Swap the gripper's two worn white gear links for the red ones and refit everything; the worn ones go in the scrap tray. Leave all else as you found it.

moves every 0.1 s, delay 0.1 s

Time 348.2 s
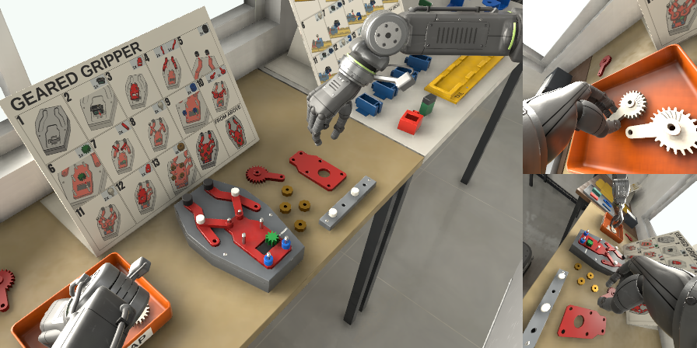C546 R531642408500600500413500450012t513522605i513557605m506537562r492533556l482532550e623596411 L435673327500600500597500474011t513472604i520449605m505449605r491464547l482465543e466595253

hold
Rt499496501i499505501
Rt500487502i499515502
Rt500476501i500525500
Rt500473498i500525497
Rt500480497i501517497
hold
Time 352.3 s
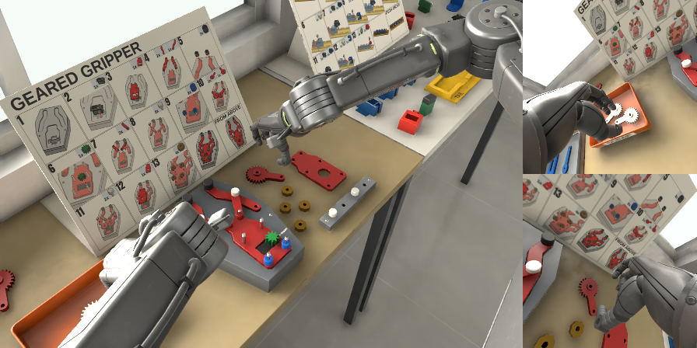C546 R504661414500600499449501586035t513507593i513572594m505537562r492534556l482532550e585595411 L464643333500600500587500450026t512480605i520442605m505441605r491466555l482467550e469578249

R489523502501540500500e443488479
R494522501502532500500e454489480
R498519501502522500500e467497485
R500513501
R501507500
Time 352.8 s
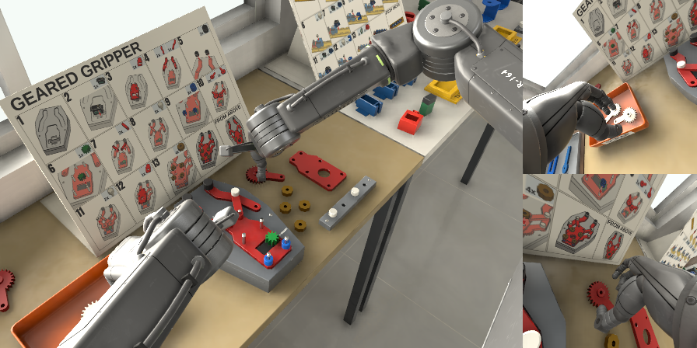C546 R500670415500600500493500600035t513507593i513572594m505537562r492534556l482532550e569592404 L464643333500600500586500450026t512480605i520442605m505441605r491466555l482467550e469577249

R502502500500502500500
R501500499
hold
hold
hold
hold
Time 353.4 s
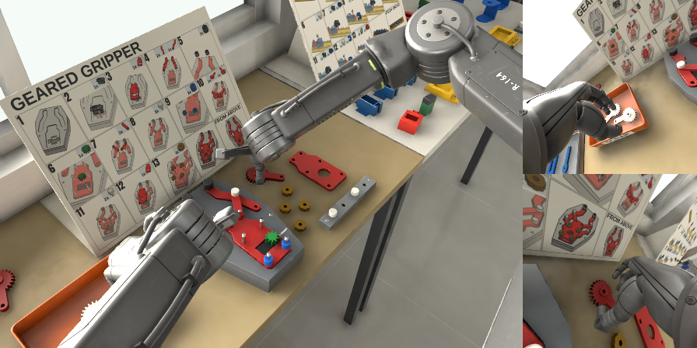C546 R500671415500600500495500600035t513507593i513572594m505537562r492534556l482532550e568592404 L464643333500600500587500450026t512480605i520442605m505441605r491466555l482467550e469578249

L501499501
hold
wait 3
R501506501
R501512502
R501517502500501500500
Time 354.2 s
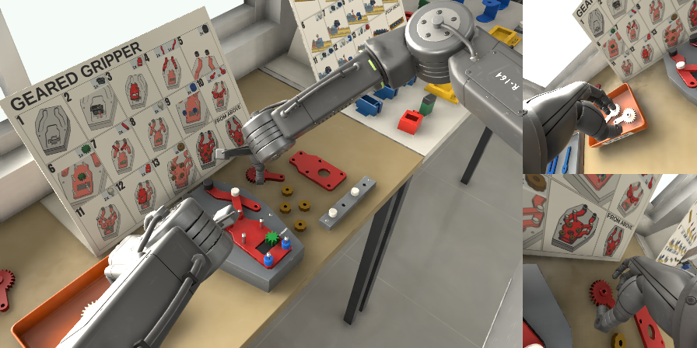C546 R500672415500600500495500600035t513507593i513572594m505537562r492534556l482532550e568593404 L464643333500600500587500450026t512480605i520442605m505441605r491466555l482467550e469577249

R501516501
R501512500
hold
Rt501500500
hold
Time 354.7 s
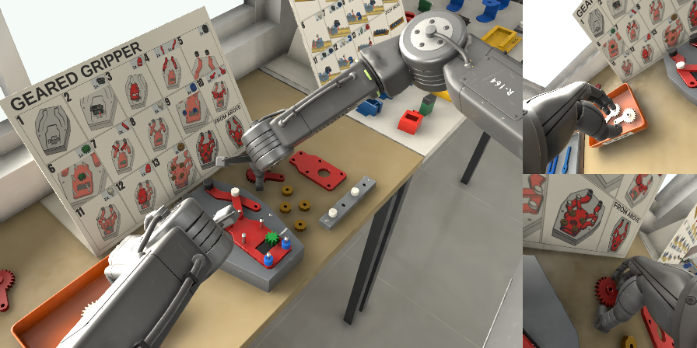C546 R500676416500600501496499600035t513507593i513572594m505537562r492534556l482532550e567596404 L464643333500600501586500450026t512480605i520442605m505441605r491466555l482467550e469577249

hold
Rt500506498i500494498
hold
hold
R501500499t500503499i500497499
Rt500503499r500500499
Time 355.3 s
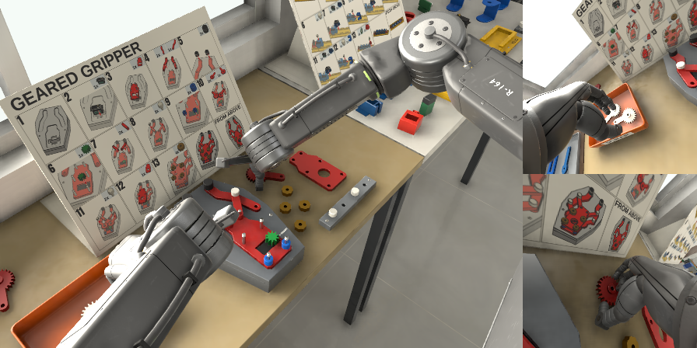C546 R500677416500600500496500600028t513512591i513568592m505537562r492534556l482532550e567596404 L464643333500600500586500450026t512480605i520442605m505441605r491466555l482467550e469578249

Rt501506499i501495499m500500497r500500497l500501498
Ri501494499l501500498
Rl501500498
Rm500500497r500500498l501500498
R501499500t500505499r500500498l500500498
Rm500500497r500500498l500500498
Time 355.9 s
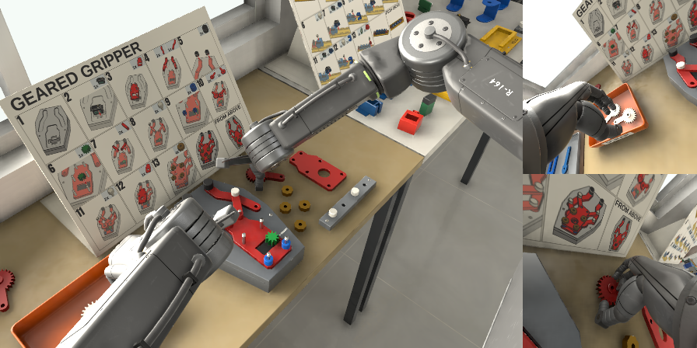C546 R500677416500600500496500600026t514513591i513567591m505537558r492534552l483533546e567596404 L464643333500600500586500450026t512480605i520442605m505441605r491466555l482467550e469577249

Rm500500497r499500498l500500498
hold
Rm500500498r500500498l500501498
hold
hold
Rm500501499r500501499l500501499
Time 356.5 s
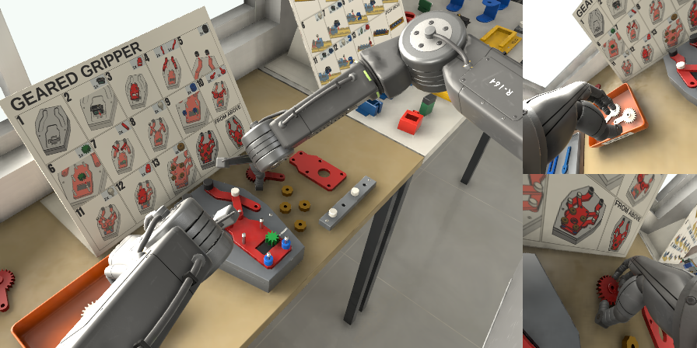C546 R500677416500600500496500600027t513513591i513567591m505538553r492535548l482535543e567596404 L464643333500600500586500450026t512480605i520442605m505441605r491466555l482467550e469577249

hold
hold
R502499500
Rr499501499
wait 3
R500496499
R500491499500499500500
R501486499500497500500
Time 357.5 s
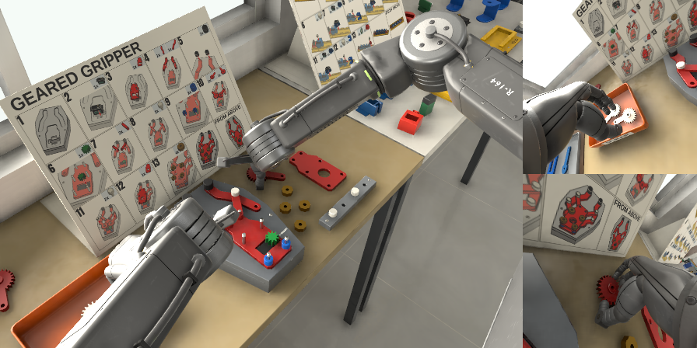C546 R500677416500600500496500600027t513513591i513567591m505538553r491536547l482535543e567595404 L464643333500600500586500450026t512480605i520442605m505441605r491466555l482467550e469577249

R501481499500493500500
R501474498500483500500e515481505
R501469496500472500500
R501467492500465500500
R502469486500462500500
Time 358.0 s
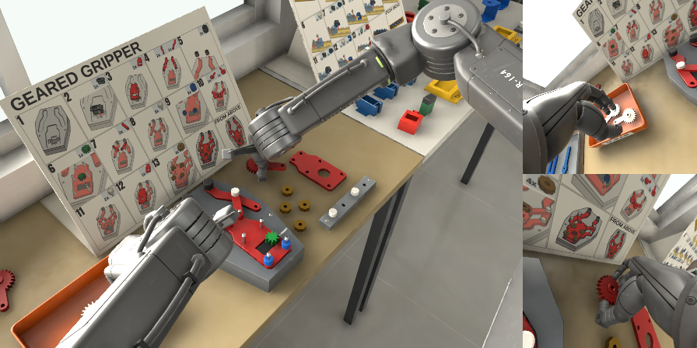C546 R500668415500600500476500597027t513513591i513567591m505538553r491536547l482535543e574588407 L464643333500600500586500450026t512480605i520442605m505441605r491466555l482467550e469577249

R502473480500463500500e533494510
R502476476500463500500
R502481471499462500500
R502485466499460500500
R502489462499458500500e518495503
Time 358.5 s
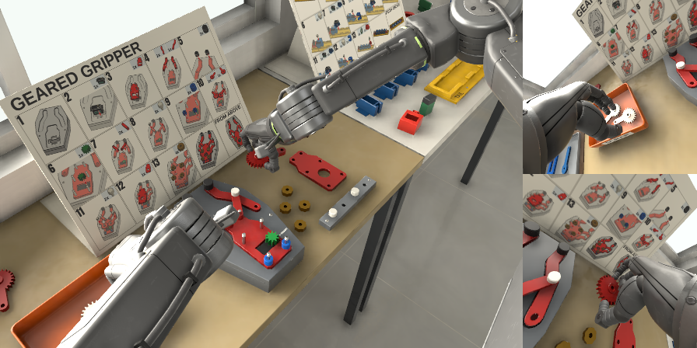C546 R501657405501600500426500567027t513513591i513567591m505538553r491536547l482535543e586586410 L464643333500600500586500450026t512480605i520442605m505441605r491466555l482467550e469578249

R502491461499458501500e515495502
R502493462499459501500e511494501
R502496463499461501500
R502499462499460500500e503501501
R502501461499459500500e499506501
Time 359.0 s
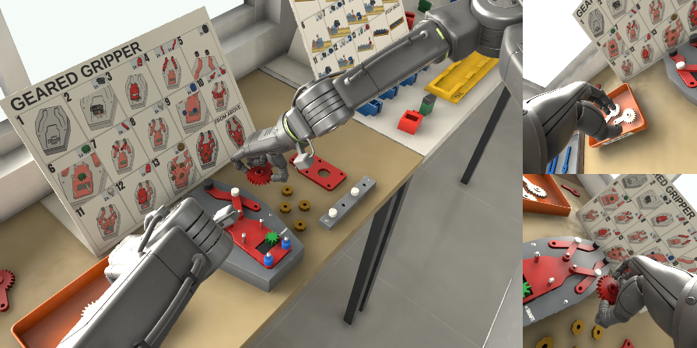C546 R502655390500600500401500517027t513513591i513567591m505538553r491536547l482535543e591584411 L464643333500600500587500450026t512480605i520442605m505441605r491466555l482467550e469577249

R502502459499458500500
R502502460499459501500
R501504467499466501500
R501506475499475500500
R501505485499485500500
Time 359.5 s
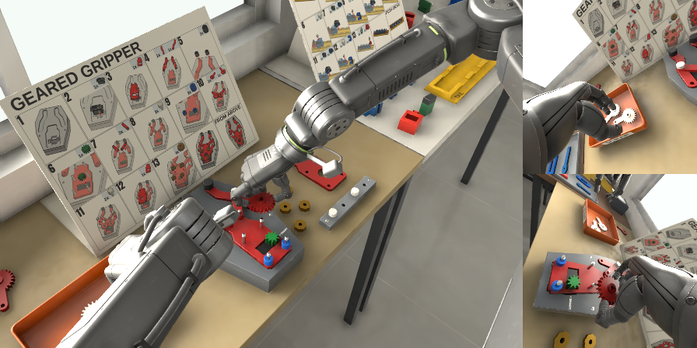C546 R502656377500600500405500469027t513513591i513567591m505538553r491536547l482535543e589586411 L464643333500600500586500450026t512480605i520442605m505441605r491466555l482467550e469577249

R501503492
hold
hold
hold
R500503499500499500500
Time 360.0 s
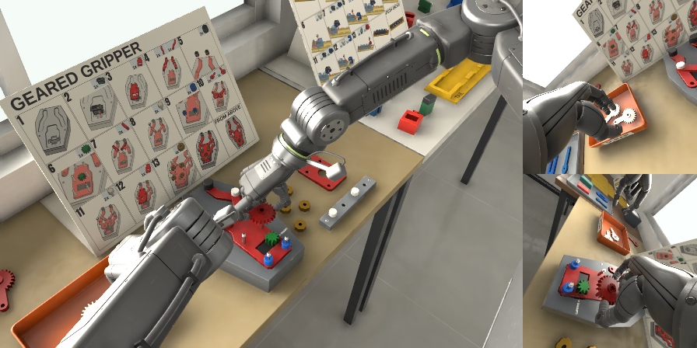C546 R502657374500600500408500460027t513513591i513567591m505538553r491536547l482535543e588587411 L464643333500600500586500450026t512480605i520442605m505441605r491466555l482467550e469577249

R500506500
R500508500501499500500
R501508500501499500500
R501507499
R501506499
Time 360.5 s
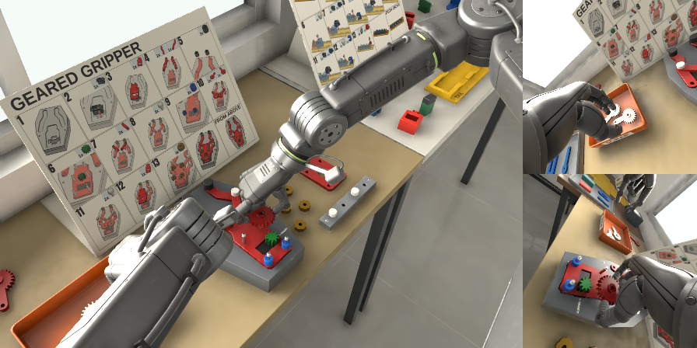C546 R502660375500600500409500459027t513513591i513567591m505538553r491536547l482535543e587589411 L464643333500600500586500450026t512480605i520442605m505441605r491466555l482467550e469577249

hold
hold
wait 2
R501502499
R501504499
R501506499
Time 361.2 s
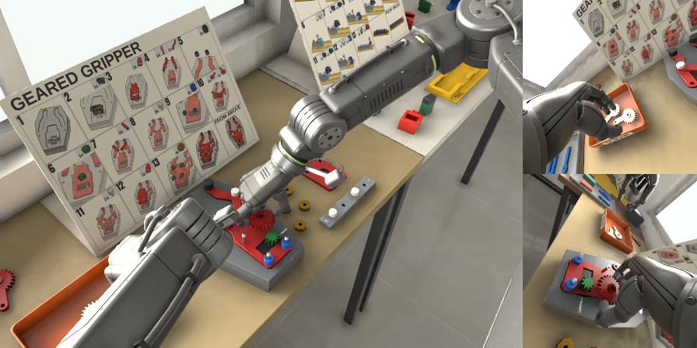C546 R502662374500600500409500459027t513513591i513567591m505538553r491536547l482535543e587589411 L464643333500600500586500450026t512480605i520442605m505441605r491466555l482467550e469577249

R501506499
R501505499500499500500
R500504499
R500504499500500500500
R500503499500502500500
